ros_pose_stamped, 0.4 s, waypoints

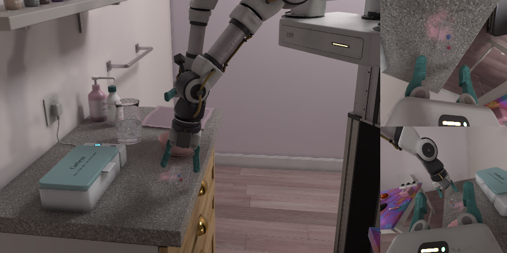R 499 -119 180, 53 85 0, 85 -53 0, 72. L 579 25 58, 16 -6 -98, -85 50 -17, 64. Camera 956 889 510, -40 -85 -35, -90 43 -3
right_pose: {position: {x: 0.4992, y: -0.1188, z: 0.1798}, orientation: {x: -0.619, y: -0.342, z: -0.618, w: 0.342}}
right_gripper: {position: 0.0720}
left_pose: {position: {x: 0.5791, y: 0.0254, z: 0.0581}, orientation: {x: -0.497, y: 0.863, z: -0.067, w: 0.057}}
left_gripper: {position: 0.0640}

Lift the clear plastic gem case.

right_pose: {position: {x: 0.4991, y: -0.1181, z: 0.1797}, orientation: {x: -0.619, y: -0.342, z: -0.618, w: 0.343}}
left_pose: {position: {x: 0.5877, y: 0.0258, z: 0.0178}, orientation: {x: -0.497, y: 0.863, z: -0.068, w: 0.057}}
